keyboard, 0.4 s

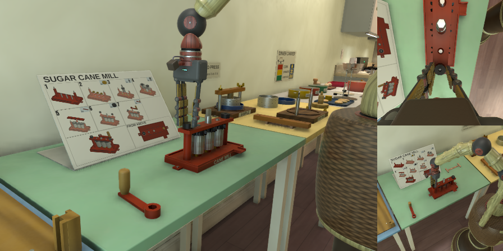R 6 207 890, 0 100 0, 82 0 -57, 31. Base. Camera 355, 1 25 97, 100 -3 0

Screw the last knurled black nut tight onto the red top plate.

> w1 e40 x6
